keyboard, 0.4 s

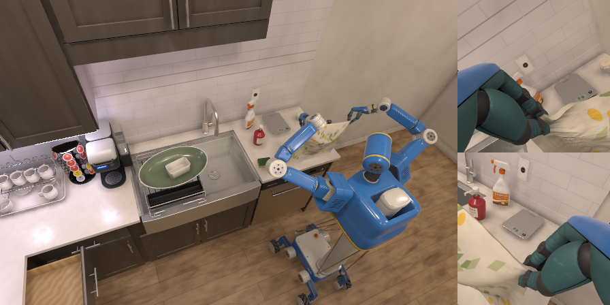R 885 1203 1324, -36 89 -29, -56 5 83, 0, tips 15 38 125, 22 49 125, 5 48 125. L 528 1127 1181, 14 96 22, 39 15 -91, 0, tips 16 -37 125, 22 -52 126, 6 -52 126. Base. Camera 2475, 5 77 64, 100 -7 0

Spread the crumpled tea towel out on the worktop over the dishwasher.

R> d22 r14 w7 i6 e9 l7 L> a5 f44 s2 k5 e1 l5
